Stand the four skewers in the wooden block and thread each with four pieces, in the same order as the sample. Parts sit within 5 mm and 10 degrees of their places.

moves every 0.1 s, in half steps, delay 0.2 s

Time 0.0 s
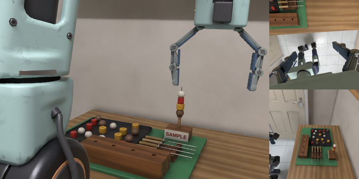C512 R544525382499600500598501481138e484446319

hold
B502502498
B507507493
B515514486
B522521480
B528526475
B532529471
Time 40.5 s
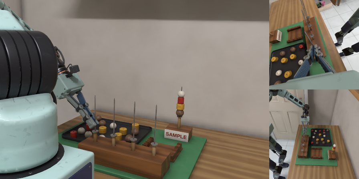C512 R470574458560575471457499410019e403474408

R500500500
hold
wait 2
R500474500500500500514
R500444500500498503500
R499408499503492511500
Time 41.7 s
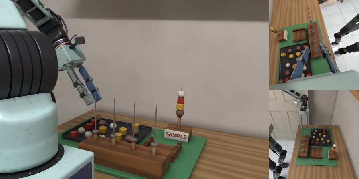C512 R471543458547586482470496405044e415447394

R567540563504482527500
R574574570505478534500
R576592569507476535500
R570602563508476534500
R559610554508476534500
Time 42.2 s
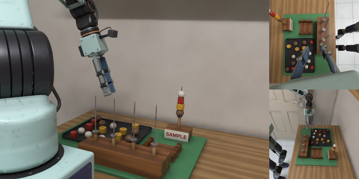C512 R486551472527596490488493401044e437449409

R549614544510478533500
R535604533508484526500e577558548
R520586520505490514500e548550534
R504562510504494507500e525532520
R500542503e511520511
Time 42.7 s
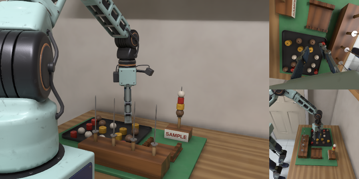C512 R500579485501600498507498400044e461464424

R500524500
R499514499
R499506501
hold
hold
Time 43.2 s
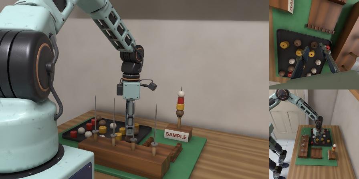C512 R500588485499600500509500400044e462467426

hold
hold
R501516499
R501530499
R500536500
R500534500
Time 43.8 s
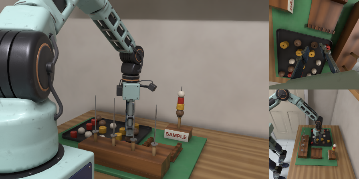C512 R500591485499600500509500400044e463469427

R500522500
R503510500500500500500
R501504501
R500502500
hold
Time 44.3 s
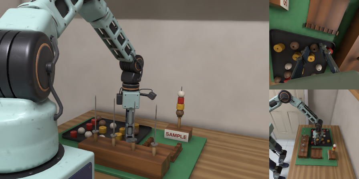C512 R500596485499600499509499400044e464472428

R500498500500500500483
hold
hold
hold
hold
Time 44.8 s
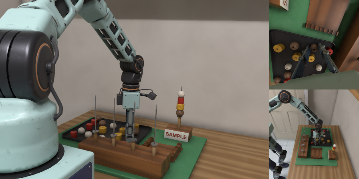C512 R500596485499600499509499400029e463472428

hold
R500478500500500500497
R501450499500498500500
R504418490500494500500
R509396477500488500500
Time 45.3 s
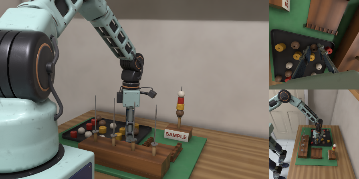C512 R500591485499600500510500400029e463469427

R515388458500480500500
R525392439497474500500
R532402424497472500500
R535414413499472501500
R536422406499470501500
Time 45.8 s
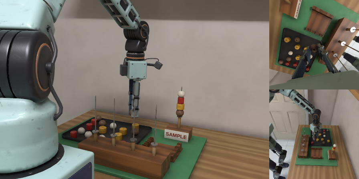C512 R505563472499600500529500404029e463447410

R538428401497470500500
R541434399497472500500
R541440401497474500500
R535456416497480500500
R526472435497488500500
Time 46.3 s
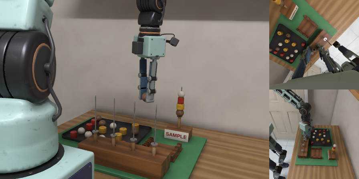C512 R516543446499600500553501415029e467431387

R516490459
R512500475
R506508486
R503508494
R501506499
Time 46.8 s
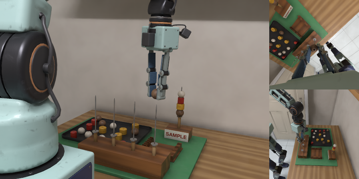C512 R520540435499600500558501418029e467428379

hold
hold
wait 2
R500508500
R499516499
R499518499
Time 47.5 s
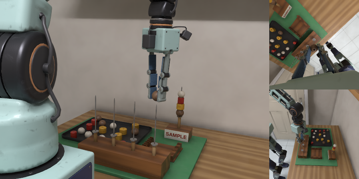C512 R520541435499600499558500418029e468428380

R499518499
R500530500
R500546500
R500564500e505518540
R500576500e509524547
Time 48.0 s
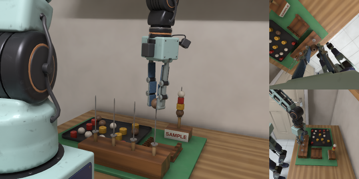C512 R520549434499600499558500418029e469430384

R499582501
R500580500
R500566500
R500552500
R500530500
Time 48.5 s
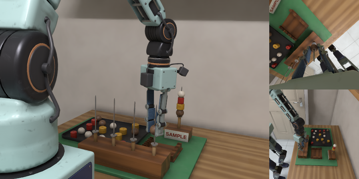C512 R520570434498600499558500418029e473437396

R500512500500500500515
hold
hold
R500500500
hold
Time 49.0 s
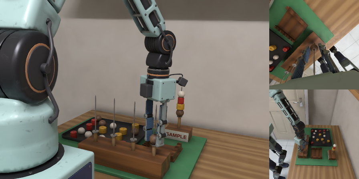C512 R520575434499600499558500418044e475439399

hold
R500478500
R499450499
R499416499
R500390500
R500382503
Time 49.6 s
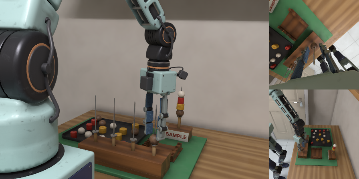C512 R519564434499600499558500418044e472435393

R494388511
R480416539
R464452569
R449488594497496500500
R441512608500494500500
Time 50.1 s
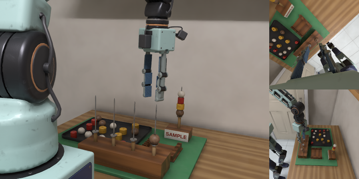C512 R515539442499600499558500418044e466429383

R439530610500492500500
R441540608501490501500
R444554603503490500500
R448566596503490500500e484560575
R452584586503490500500
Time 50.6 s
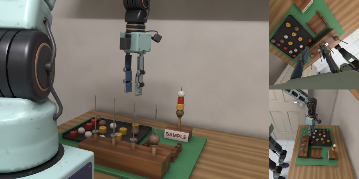C512 R500547471499600498564499423044e463440403

R462598573503492500500
R471610556503492500500
R480612539503492500500
R488598523503494500500
R494574511
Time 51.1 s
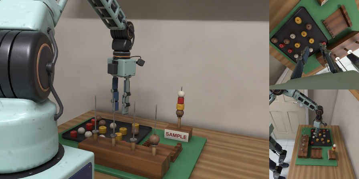C512 R490574489499600498570499428044e461460421

R499548504503498500500
R500532500
R500520500
R501512501
R501506501
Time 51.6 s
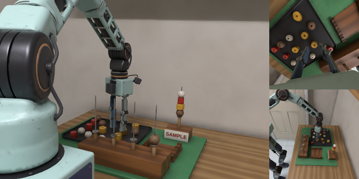C512 R489587491499600498571500430044e462467425

R501502499
hold
R500500500
hold
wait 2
R501514499
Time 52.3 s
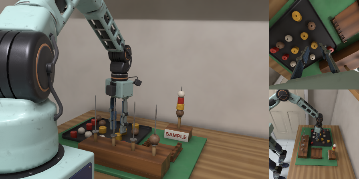C512 R489588491499600499571500430044e462467426

R503530500
R501536501
R500532500
R499522499
R500512500
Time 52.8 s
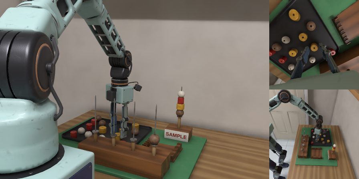C512 R490595491499600499571500430044e463471428

hold
hold
R500498500500500500483
hold
R500500500
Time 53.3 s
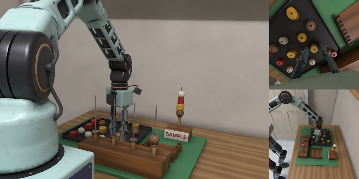C512 R490596491499600499571500430042e463472428

hold
hold
hold
R500476500500500500497
R501446499
R507412487
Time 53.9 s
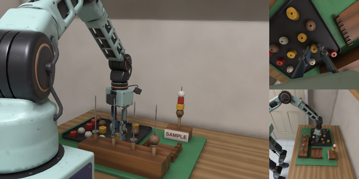C512 R490596490499600498571500430029e463471428

R514390472500498500500
R527386451500496500500
R539394431500496500500e504418435
R548408414499496501500
R551418406497494500500
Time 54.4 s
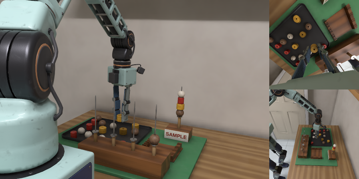C512 R494570483499600500572500431029e463451414

R558426399497494500500
R559432395
R559438392497496500500
R558444396497496500500
R550456411497496500500
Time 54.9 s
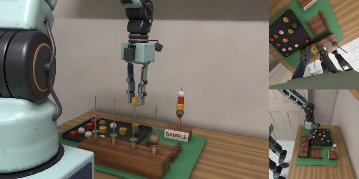C512 R509548456499600500575501434029e466433391

R540472427
R527490451
R519500471
R510506485
R504508493
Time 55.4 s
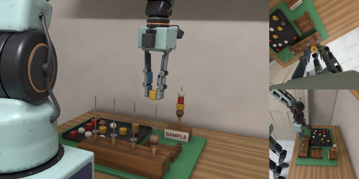C512 R519540436499600500577501436029e468428379

R501506499
hold
hold
R500500500
hold
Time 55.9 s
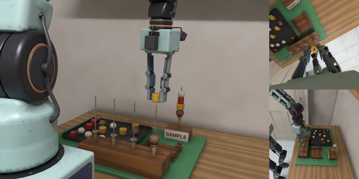C512 R520541435499600499577500436029e469428380

hold
R500504500
R499510499
R499514499
R500518500
R500534500
R500552500
R501568501
